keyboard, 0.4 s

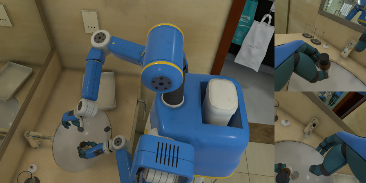R -319 1097 665, 0 100 0, -94 0 33, 44, tips 15 17 125, 24 76 126, 6 76 126. L -282 1194 609, -68 49 55, 62 -2 78, 21, tips 11 -26 124, 24 -63 126, 3 -62 126. Base. Camera 1274, 0 78 63, 100 0 0

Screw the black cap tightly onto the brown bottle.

R> d5 f3 s11 q23 L> d8 s44 k5 q2 l8 x15
